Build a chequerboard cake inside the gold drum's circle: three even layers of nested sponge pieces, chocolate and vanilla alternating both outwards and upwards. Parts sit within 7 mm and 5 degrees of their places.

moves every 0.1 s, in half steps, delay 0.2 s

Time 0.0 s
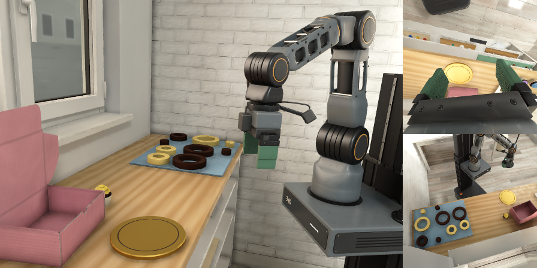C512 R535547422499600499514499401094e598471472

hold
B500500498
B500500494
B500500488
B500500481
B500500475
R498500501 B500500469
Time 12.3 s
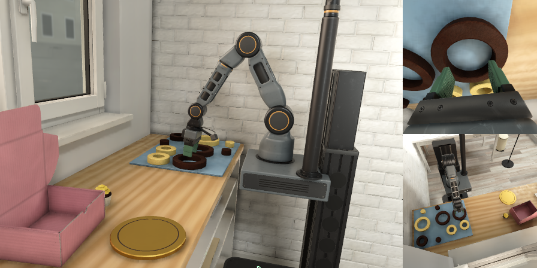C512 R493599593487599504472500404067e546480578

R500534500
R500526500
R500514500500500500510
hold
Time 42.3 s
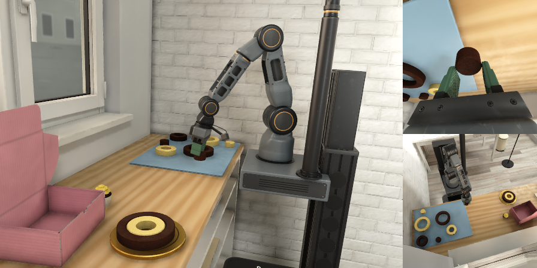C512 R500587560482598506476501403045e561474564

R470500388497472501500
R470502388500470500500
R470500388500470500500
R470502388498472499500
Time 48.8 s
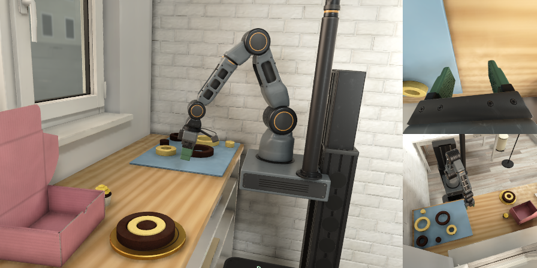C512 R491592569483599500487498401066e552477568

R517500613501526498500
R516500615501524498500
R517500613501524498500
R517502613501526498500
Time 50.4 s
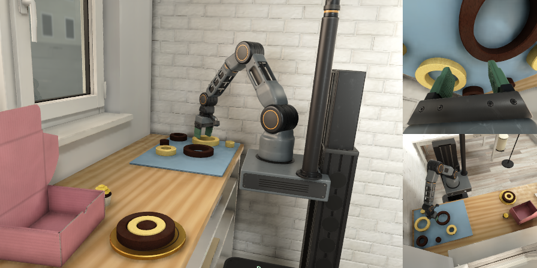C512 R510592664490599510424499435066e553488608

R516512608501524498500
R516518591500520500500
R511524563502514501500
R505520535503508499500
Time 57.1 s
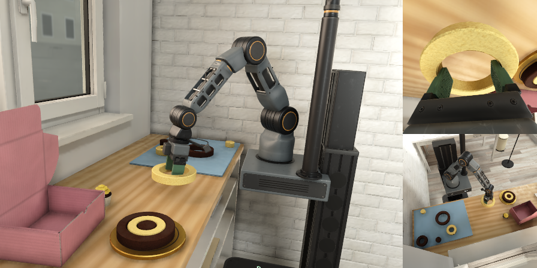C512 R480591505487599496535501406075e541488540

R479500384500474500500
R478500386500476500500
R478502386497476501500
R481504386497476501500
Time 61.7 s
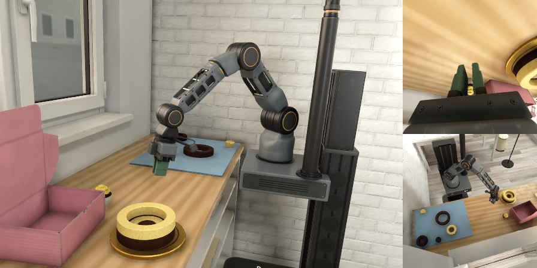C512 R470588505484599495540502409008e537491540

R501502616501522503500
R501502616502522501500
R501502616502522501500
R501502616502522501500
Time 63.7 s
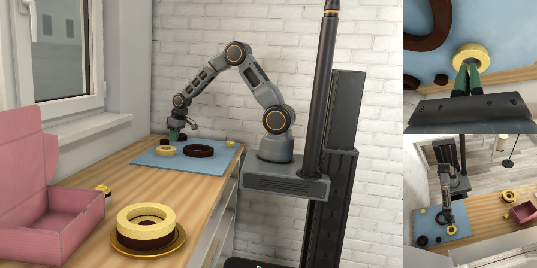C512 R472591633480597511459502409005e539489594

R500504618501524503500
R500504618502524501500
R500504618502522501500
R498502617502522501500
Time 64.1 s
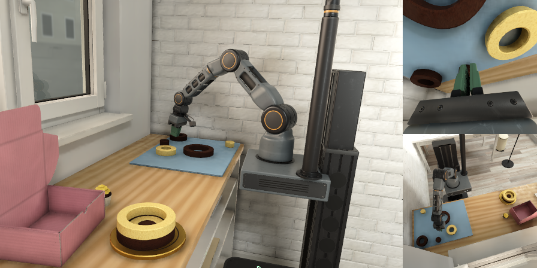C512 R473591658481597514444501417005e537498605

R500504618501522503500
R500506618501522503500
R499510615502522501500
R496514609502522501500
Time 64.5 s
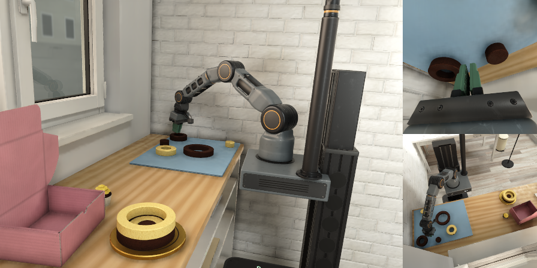C512 R473592683482597517432500427005e535511618

R497520590502518501500
R499526562502512501500
R499520533502506501500
R498510513
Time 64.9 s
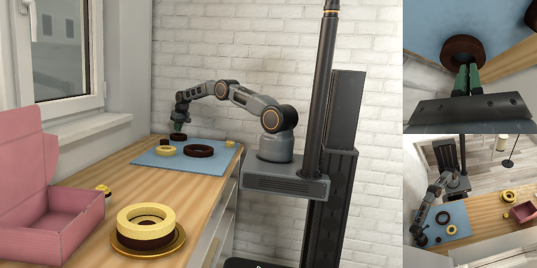C512 R473596702484597519423500436005e534533627

hold
hold
hold
hold
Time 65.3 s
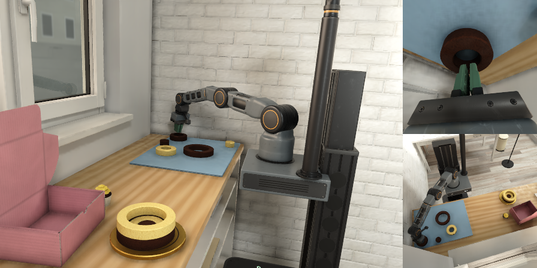C512 R473597703484597520422500437005e534538628

R507512497
R512526493
R508536496
R501536498
R500528500
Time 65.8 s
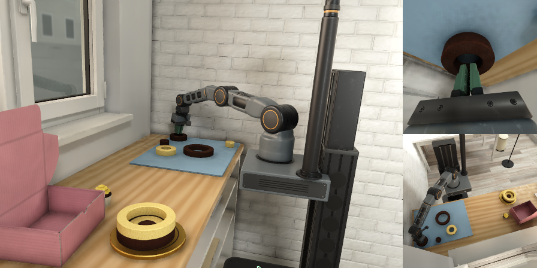C512 R475600703484597520422500437005e534536628

R500514500500500500513
hold
hold
hold
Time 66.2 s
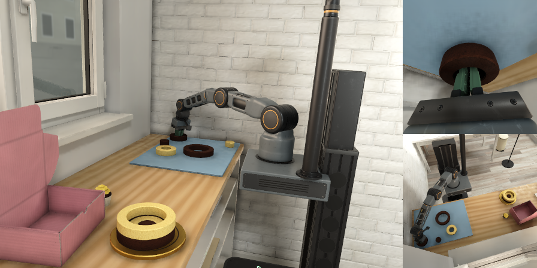C512 R475605703484597520422500437005e534538628

hold
hold
R500498500
R500490500
R500480500
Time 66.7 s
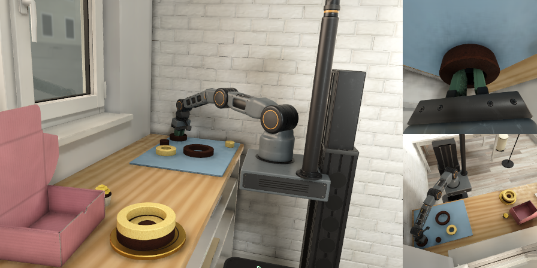C512 R475605703484597520422500437016e534538628

R500464500
R500454500
R500456500
R500470500
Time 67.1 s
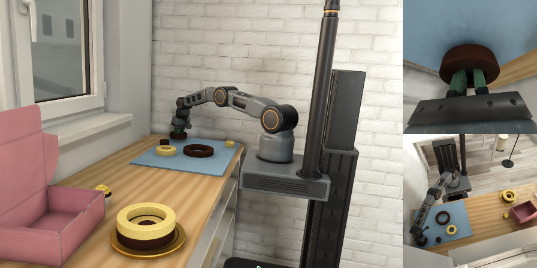C512 R475600703484597520422500437016e534534628

R500486500
hold
hold
hold
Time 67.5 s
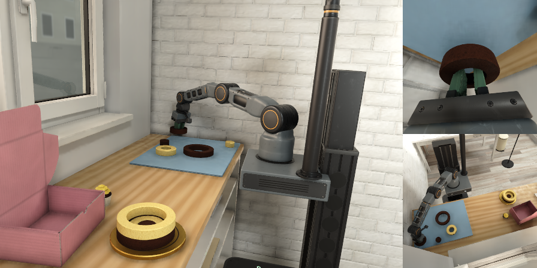C512 R475595703484597520422500437016e534532627

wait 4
R502488479500496500500
R500476457500492500500
R498470424502486501500
R500478401500482500500
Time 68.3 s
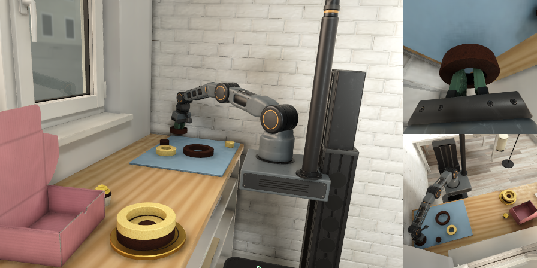C512 R475594700484597520423500436016e535525625

R499484388500480500500
R500490386498478499500
R500494386498478499500
R501496385498478499500
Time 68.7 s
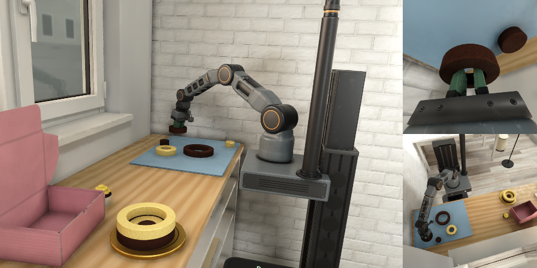C512 R474590683481596519431500428016e536508617

R501496385498478499500
R500496386498478499500
R498496385499478502500
R498496385499478502500
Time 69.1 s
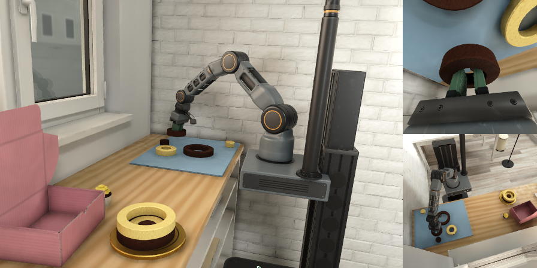C512 R474589656478597515445500416016e539493602

R500496386498478499500
R499496388498478499500
R497496387500478500500
R498496385500478500500
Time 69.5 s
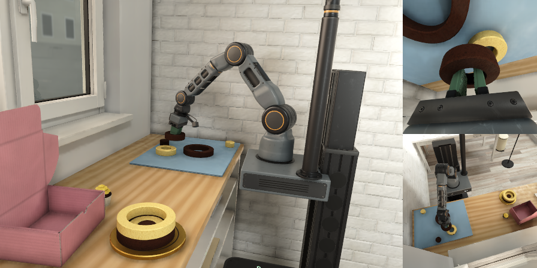C512 R473588631476597511459500409016e542486591

R500496386498478499500
R499498388498478499500
R499498388500478500500
R498496385500478500500
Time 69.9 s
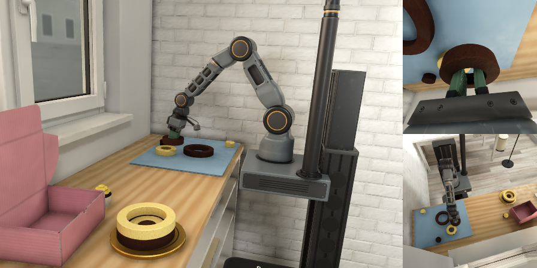C512 R473587607475597507474500403016e544482581

R500496386498478499500
R499496388498478499500
R497496387500478500500
R497496387500478500500
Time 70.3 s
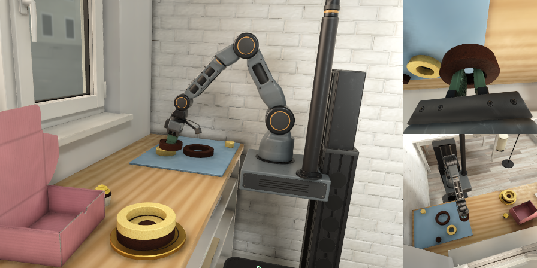C512 R472587586474597504488500401016e545480574

R498496385498478499500
R497496387497478501500
R497496387499478502500
R497498387500478500500
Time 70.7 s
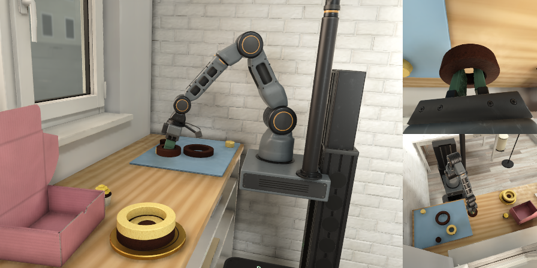C512 R472586559474597499506500400016e545480564

R498498385498478499500
R498498385498478499500
R497496387500478500500
R497496387500478500500
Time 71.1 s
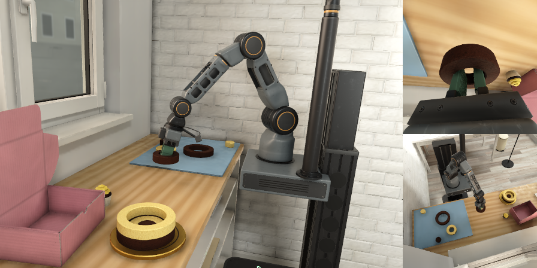C512 R471586535475597495522500402016e544482555

R497496387498478499500
R497496387497478501500
R498498385499478502500
R498498385500478500500
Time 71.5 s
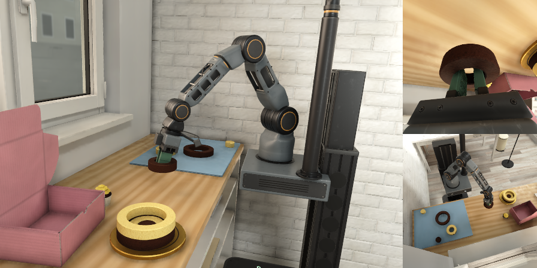C512 R471585511476597491537500407016e542486545

R497498387500478500500
R497496387498478499500
R497496387498478499500
R497498387499478502500
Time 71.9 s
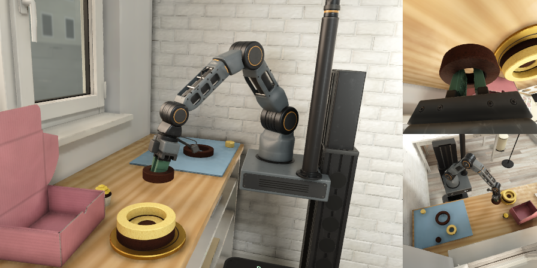C512 R470584490477597488550501413017e540491537

R500500386499478502500
R500502386500480500500
R498506390498480499500
R498512400497480501500
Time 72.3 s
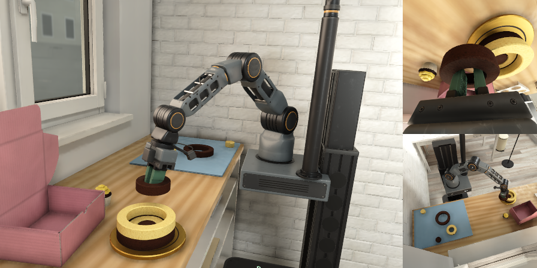C512 R470584463480597484564500423017e536505522

R498518424499484502500
R498520453500490500500
R497514479
R499504494
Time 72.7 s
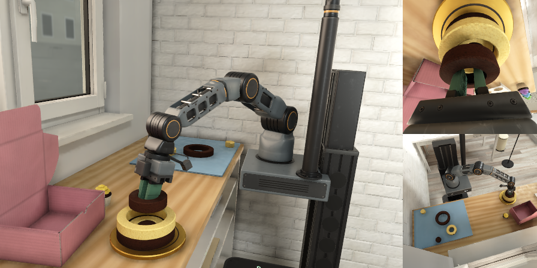C512 R469587444482597482573501432017e534520513

hold
hold
hold
hold
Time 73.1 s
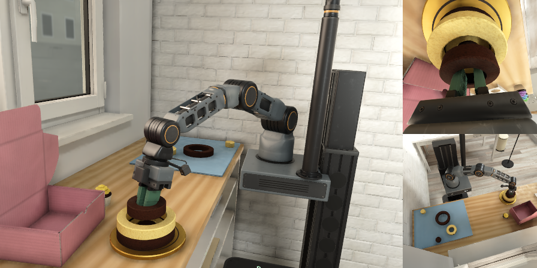C512 R469588443483597481574500433017e533521513

hold
R499498502
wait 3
R501508503
R501516503
R501522503
R502526501
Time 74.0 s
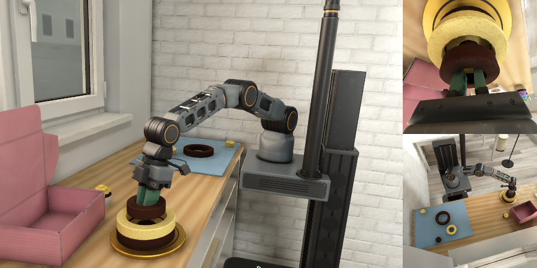C512 R469589443483597481574500433017e533522513

R502532501
R500534500
R500526500
R500514500
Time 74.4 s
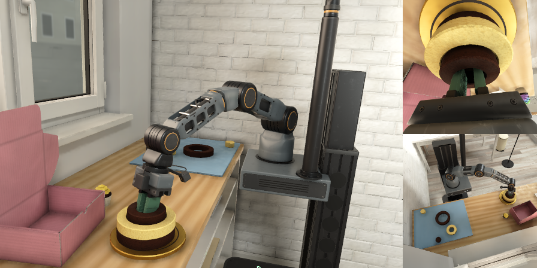C512 R469595443483597481574500433017e533524512

hold
hold
R500498500500500500492
hold
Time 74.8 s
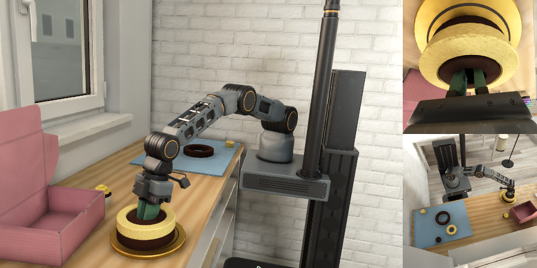C512 R469598443483597481574500433017e532525512

hold
hold
hold
hold
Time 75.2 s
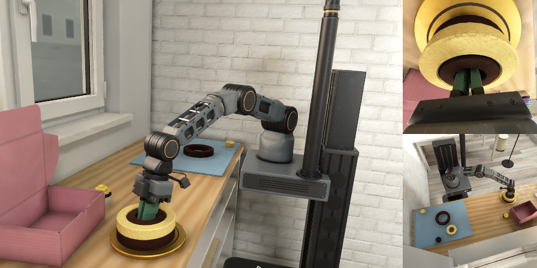C512 R469598443483597481574500433007e532525512

R499478502
R501456506
R506450531499508502500
R513462562500516500500
R519474590500522500500
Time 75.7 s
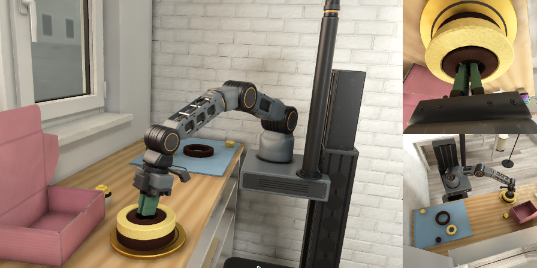C512 R470591445482597481573500431007e534519514

R521486604501526498540
R523494612499528497540
R523498612499528497540
R523500612501526498540
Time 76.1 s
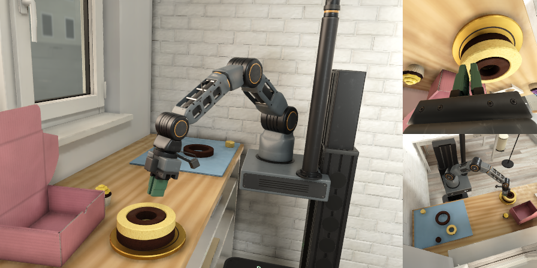C512 R474587466480597484559499419007e538500525

R524502611501526498540
R524502611501528498540
R523502612501528498536
R523502612501528498500
